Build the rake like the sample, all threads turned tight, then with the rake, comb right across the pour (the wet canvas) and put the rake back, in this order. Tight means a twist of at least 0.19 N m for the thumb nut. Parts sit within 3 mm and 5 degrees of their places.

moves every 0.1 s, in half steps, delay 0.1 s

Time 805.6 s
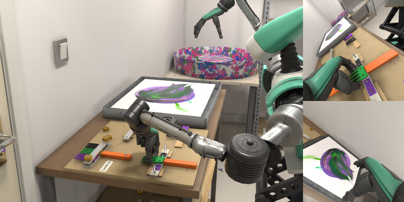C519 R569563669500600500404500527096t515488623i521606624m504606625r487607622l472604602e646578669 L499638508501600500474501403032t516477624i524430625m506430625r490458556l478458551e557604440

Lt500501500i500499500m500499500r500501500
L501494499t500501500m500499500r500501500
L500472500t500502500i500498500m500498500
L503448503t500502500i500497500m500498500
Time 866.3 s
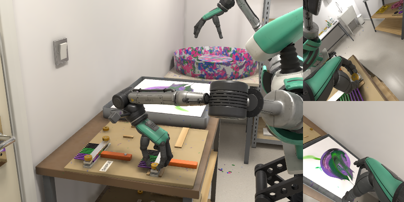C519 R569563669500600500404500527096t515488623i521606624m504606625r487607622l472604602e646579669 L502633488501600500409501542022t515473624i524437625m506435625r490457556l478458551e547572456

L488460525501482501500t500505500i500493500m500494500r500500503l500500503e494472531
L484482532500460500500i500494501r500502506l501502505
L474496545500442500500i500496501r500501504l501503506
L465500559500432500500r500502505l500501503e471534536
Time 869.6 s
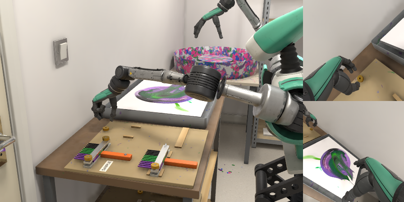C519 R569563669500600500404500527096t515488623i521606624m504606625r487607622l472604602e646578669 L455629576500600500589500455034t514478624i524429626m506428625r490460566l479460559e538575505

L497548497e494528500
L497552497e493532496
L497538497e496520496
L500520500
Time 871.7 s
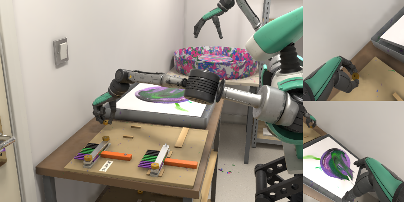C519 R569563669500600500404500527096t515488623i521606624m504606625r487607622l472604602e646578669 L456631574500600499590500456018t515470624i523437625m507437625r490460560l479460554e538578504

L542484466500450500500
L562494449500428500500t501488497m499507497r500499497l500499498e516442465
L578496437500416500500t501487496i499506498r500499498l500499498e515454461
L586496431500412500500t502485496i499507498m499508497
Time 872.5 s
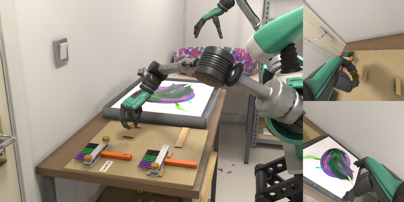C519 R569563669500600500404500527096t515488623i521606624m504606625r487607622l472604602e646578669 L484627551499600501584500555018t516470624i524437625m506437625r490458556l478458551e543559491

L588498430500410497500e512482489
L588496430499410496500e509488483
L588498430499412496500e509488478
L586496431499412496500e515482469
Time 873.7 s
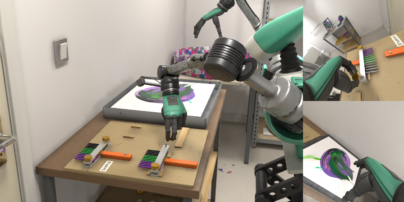C519 R569563669500600500404500527096t515488623i521606624m504606625r487607622l472604602e646578669 L515626525501600500487500599018t516470624i523437625m506437625r490457556l478458551e549552481

L482512501500502503500
L484514501
L494512500
L500510500
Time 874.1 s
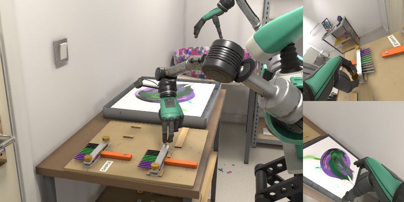C519 R569563669500600500404500527096t515488623i521606624m504606625r487607622l472604602e646578669 L512629526500600500488500599018t516470624i523437625m506437625r490457556l478458551e548553482

L501510499
L500510500
L500510500
L500510500t499490498i500504499
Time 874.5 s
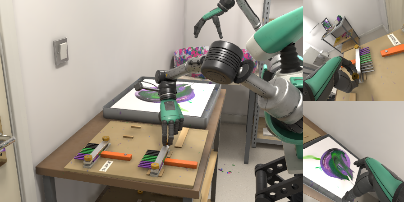C519 R569563669500600500404500527096t515488623i521606624m504606625r487607622l472604602e646578669 L512631526500600500488500599018t516470624i523437625m506437625r490457556l478458551e547554482

L501510499
hold
hold
L500502500500548500500t500486496i499505499m500507498
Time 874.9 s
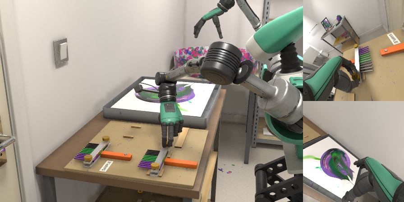C519 R569563669500600500404500527096t515488623i521606624m504606625r487607622l472604602e646578669 L512633526499600500488500599018t515470624i524437625m506437625r490457556l478458551e546555482

L501502499501596499500t500485495i499506498m500508497e522480462
L503502500500620497500t500484495e521494433
L503502500499622499500m500509497e512530403
L503502500500622500500e512558383
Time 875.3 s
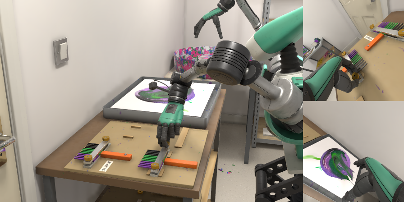C519 R569563669500600500404500527096t515488623i521606624m504606625r487607622l472604602e646578669 L512633526501600500551499586017t515469624i524437625m506437625r490457556l478458551e549553474

L503502500501622501500e525568376
L503502500501622501500e541578375
L504502499500620500500
L504502499501616499500
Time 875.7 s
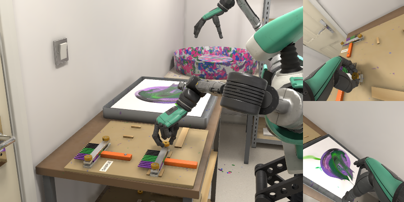C519 R569563669500600500404500527096t515488623i521606624m504606625r487607622l472604602e646578669 L512633525501600500599499517017t515469624i524437625m507436625r490457556l478458551e554566450

L503502500501614499500
L503502500503606500500e549552444
L503502500503598500500
L503502500503594500500
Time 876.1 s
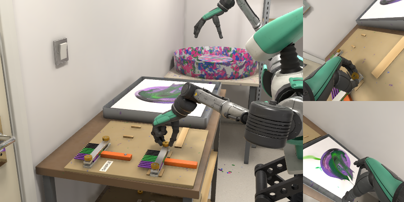C519 R569563669500600500404500527096t515488623i521606624m504606625r487607622l472604602e646578669 L512632525501600499582499442017t515469624i524437625m507436625r490457556l478458551e565579433

L501502499503594500500
L501502499501594499500e481518507
Re500500500 L500502500500598500500e466520522
L500502500500608500500
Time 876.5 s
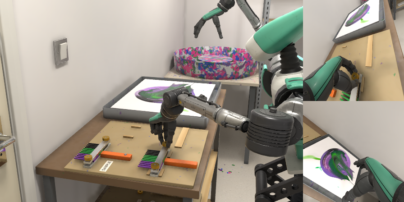C519 R569563669500600500404500527096t515488623i521606624m504606625r487607622l472604602e646578669 L512632525500600499528499404017t514469624i524438625m507436625r490457556l478458551e566583432

L500502500501616499500
L500504500500620497500
L501502501500620497500
L501502501500622497500t502485495m499510495e435496588
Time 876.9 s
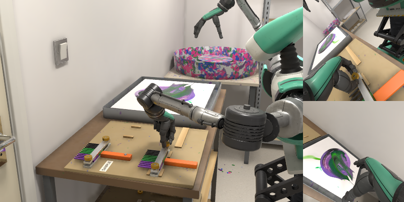C519 R569563669500600500404500527096t515488623i521606624m504606625r487607622l472604602e646578669 L512633525499600499448499414017t514469624i524438625m507436625r490457556l478458551e554585442

L501502501500622497500e441486595
L501502501499622499500
L501502501499622499500m500508497e461486590
L501502501499622499500e473474581
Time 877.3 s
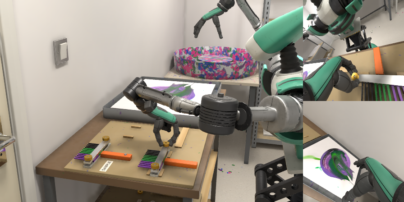C519 R569563669500600500404500527096t515488623i521606624m504606625r487607622l472604602e646578669 L512633525499600501401499484017t516470624i524438625m506438624r490457556l478458551e542583460

L501502501497622500500e487452570
L501500501497622500500e496446559
L500500500499596499500e502456537
L500502500499550499500
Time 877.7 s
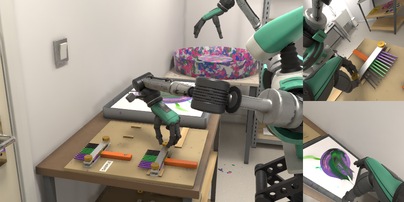C519 R569563669500600500404500527096t515488623i521606624m504606625r487607622l472604602e646578669 L512633525499600501423499564017t517470624i524438625m506438624r490457556l478458551e539575475

hold
L501500499
Lt498484495
Lt499492498i500503499m500504499
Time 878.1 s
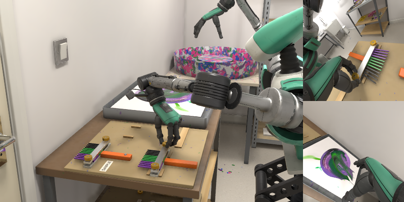C519 R569563669500600500404500527096t515488623i521606624m504606625r487607622l472604602e646578669 L512633525499600500432499573017t517470624i524438625m506438624r490457556l478458551e539572477

Lt500499500i500499500m500500501
L503498500t500501500m500499500
L500492500t500501500i500498500m500498500
L500486500500474500500t500501499i500498500m500498499e501492499
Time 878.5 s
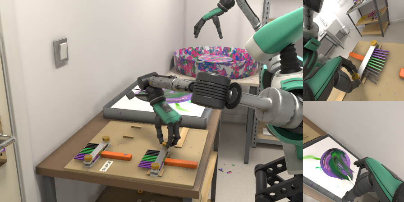C519 R569563669500600500404500527096t515488623i521606624m504606625r487607622l472604602e646578669 L512633525499600500432499573021t517472624i524437625m506436625r490457556l478458551e539572477

L500486500500428500500t500502500i500497500m500497500e503496486
L501492499500392500500t499504500i500494500m500495500r500502503l501502502e506502469
L500500497500380500500r500503504l500501503e510512449
Re500500500 L499498499501378501500t499503500m500496500r500502506l501502506e520506434
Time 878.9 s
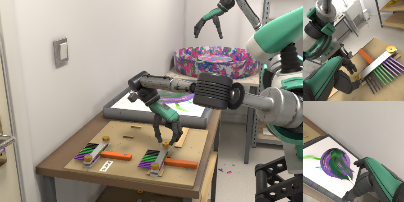C519 R569563669500600500404500527096t515488623i521606624m504606625r487607622l472604602e646578669 L512631525500600500404500527028t516475624i524432625m506432625r490458558l478459552e540572474

L501500499501378501500l500500504
L501498499501378501500l500500502
L501498499503378500500r500500502l500500502
L501498499503378500500r500500502
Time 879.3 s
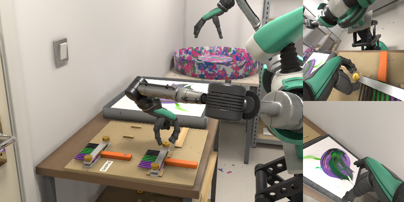C519 R569563669500600500404500527096t515488623i521606624m504606625r487607622l472604602e646578669 L512631525499600499418499443032t516477624i524430625m506429625r490459562l478460556e545574458

L501498499503380500500r500500502
L501498499501382501500r500500502l501500501
L501498501501388501500
L501498501501394501500l501500501
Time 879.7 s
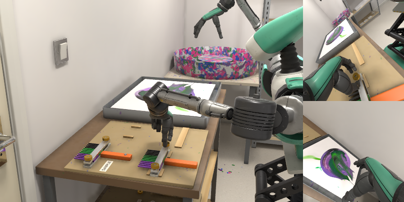C519 R569563669500600500404500527096t515488623i521606624m504606625r487607622l472604602e646578669 L512631524500600499489499401033t516477624i524430625m506429625r490460565l478460558e558577440

L501498501501402501500r500500501l500501501
L503498503501406501500
L503498503501406501500e512512489
L501498501500404500500e493512501
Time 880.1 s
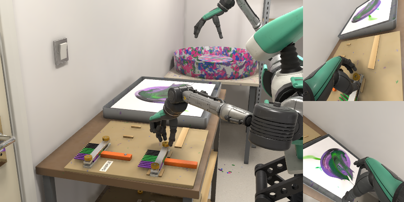C519 R569563669500600500404500527096t515488623i521606624m504606625r487607622l472604602e646578669 L512630525500600499557499418033t516477624i524430625m506429625r490460566l478461560e567580432

L499500499500402500500
L499500501499392501500e452482540
L499498501499382501500
L499500501499378501500
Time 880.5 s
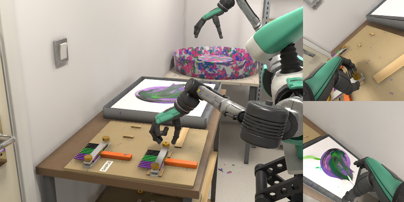C519 R569563669500600500404500527096t515488623i521606624m504606625r487607622l472604602e646578669 L512630525501600500598500478033t516477624i524430625m506429625r490460566l478461560e563579435

L499500501497378500500e430440603
L499500501497378500500
L500498500497378500500e450458609
L500502500499378499500e468450605
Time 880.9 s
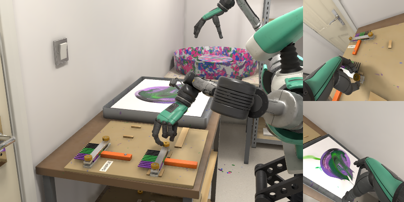C519 R569563669500600500404500527096t515488623i521606624m504606625r487607622l472604602e646578669 L512631525500600501579499561033t516477624i524430625m506429625r490460566l478461560e549570454

L500498500499378499500e485440606
L500496500497378497500e494450595
L500496500499390499500e496472571
L500498500497432500500
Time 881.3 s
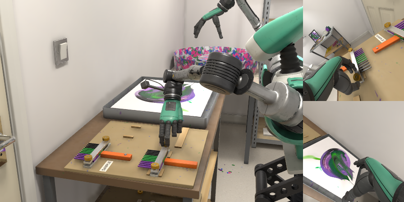C519 R569563669500600500404500527096t515488623i521606624m504606625r487607622l472604602e646578669 L512631525500600501505499600033t516477624i524430625m506429625r490460566l478461560e545560474

hold
L501500499500496500500
hold
hold
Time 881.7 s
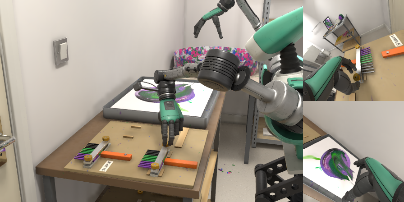C519 R569563669500600500404500527096t515488623i521606624m504606625r487607622l472604602e646578669 L512631525499600500484500599033t516477624i524430625m506429625r490460566l478461560e545559479

L500504500
L500508500
L500512500
L500514500
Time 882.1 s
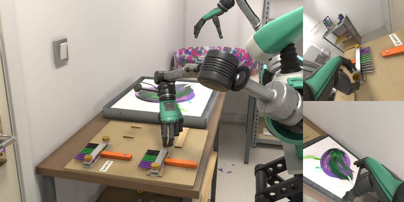C519 R569563669500600500404500527096t515488623i521606624m504606625r487607622l472604602e646578669 L512632526500600500485500599033t516477624i524430625m506429625r490460566l478461560e544559479

L500514500
L500510500
L500506500
Lm500500501
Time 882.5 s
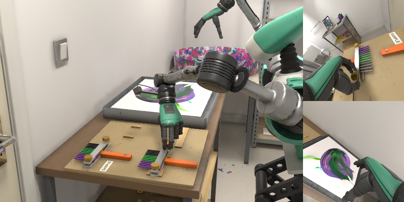C519 R569563669500600500404500527096t515488623i521606624m504606625r487607622l472604602e646578669 L512634525499600500485500599032t516477624i524430625m506429625r490460566l478461560e544560480

Li500499501
hold
L500502500t499498501i500501501m500503500
L500498500501502499500t499493500i500504500m500506499
L500494500t500495500i500505500m500506500
Lt500495500i500506500m500505500
